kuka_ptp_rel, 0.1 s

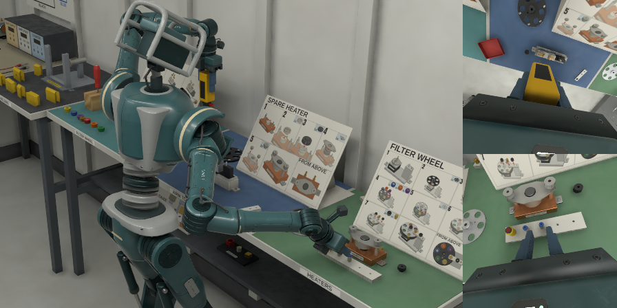R joints 112 139 -116 105 -79 47 -43, 247 -606 65, 71 1 -71, 2 -100 0, 26. L joints 140 39 -104 115 -48 91 76, 327 127 344, 1 0 -100, 6 -100 0, 42. Torso joints 444. Base. Camera -1164 -1773 1193, 59 69 -42, 77 -64 1

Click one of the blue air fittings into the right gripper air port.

L: GRIP(31.9)
